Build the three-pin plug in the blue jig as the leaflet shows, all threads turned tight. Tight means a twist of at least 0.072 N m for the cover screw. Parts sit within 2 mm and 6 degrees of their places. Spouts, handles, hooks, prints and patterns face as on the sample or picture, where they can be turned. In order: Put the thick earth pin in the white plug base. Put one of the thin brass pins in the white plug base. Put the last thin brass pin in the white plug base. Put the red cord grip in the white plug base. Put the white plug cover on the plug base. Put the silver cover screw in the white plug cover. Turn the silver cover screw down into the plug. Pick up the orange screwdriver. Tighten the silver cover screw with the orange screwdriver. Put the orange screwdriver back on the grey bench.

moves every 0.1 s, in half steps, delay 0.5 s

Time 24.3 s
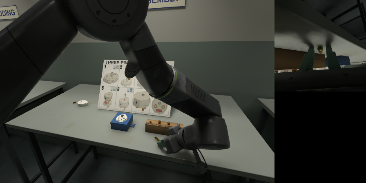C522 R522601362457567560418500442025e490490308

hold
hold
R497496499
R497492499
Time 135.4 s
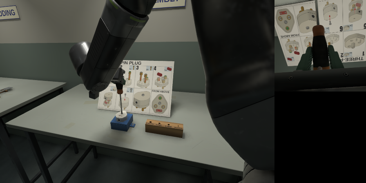C522 R479549396525557579405500530033e513450310

hold
R502502499500502500500
R502504499500508500500
R502506499500512500500
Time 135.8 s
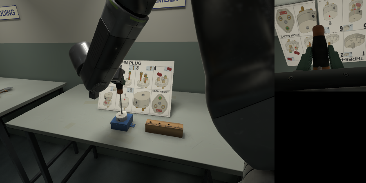C522 R479549396525557579405500530033e513450310

R502506499501516502500
R504506500499522503500
R504506500499526503500
R504504500500526500500
R504504498500526500500
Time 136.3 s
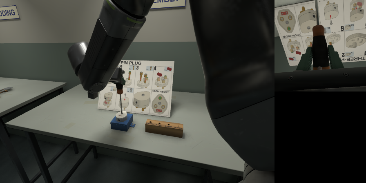C522 R479549396529556577406500535033e511451311

R504504498501528502500
R504504498501528502500
R504504498501528502500
R504504500501526502500
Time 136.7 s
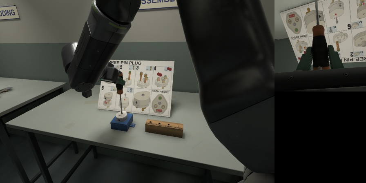C522 R479550396540557572413500549033e507453312

R504504500501524502500
R504504500501522502500
R504504498501516502500
R504504498501510502500
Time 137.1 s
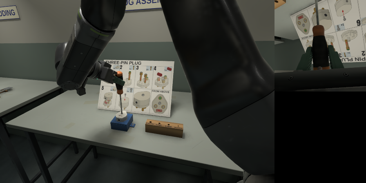C522 R480550395554556562425500566033e501457314

hold
hold
R503498501
R503490501
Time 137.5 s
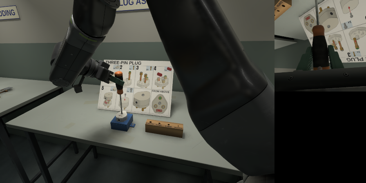C522 R480550395564556552437500578033e497461317

R503474501
R504458498
R503464496502502499500
R501480497
hold
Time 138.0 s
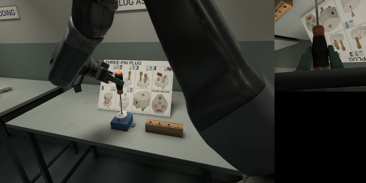C522 R480550395565557551438500579033e497461317

R502496499
hold
hold
R506494499
